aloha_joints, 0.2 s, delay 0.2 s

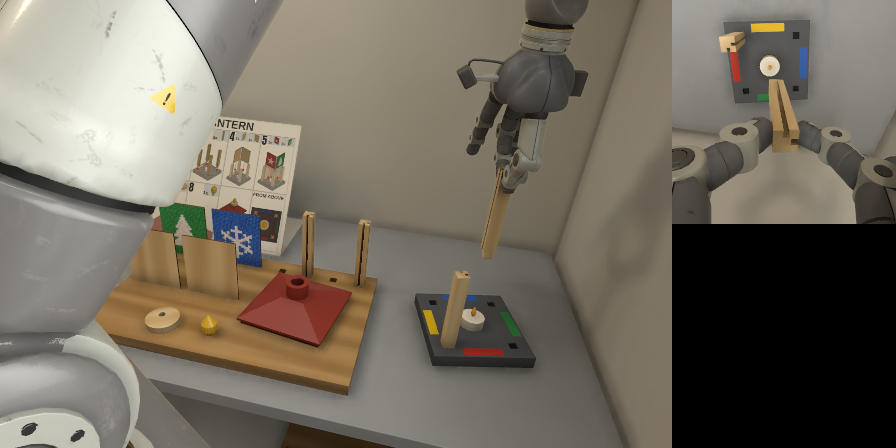R joints 1 32 0 76 -19 81 -65, 703 1 309, 7 6 -100, 77 63 10, 12, tips 0 -19 175, 30 100 175, 0 17 177, -30 99 175. Torso joints 753. Camera 61 -220 537, 67 58 -46, 67 -74 5
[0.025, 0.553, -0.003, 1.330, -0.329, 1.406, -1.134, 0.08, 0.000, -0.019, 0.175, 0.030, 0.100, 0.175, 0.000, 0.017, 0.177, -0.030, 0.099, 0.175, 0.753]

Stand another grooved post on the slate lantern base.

[0.119, 0.606, -0.029, 1.405, -0.253, 1.261, -1.277, 0.00, 0.000, 0.003, 0.165, 0.030, 0.099, 0.175, 0.000, -0.018, 0.159, -0.030, 0.099, 0.175, 0.752]
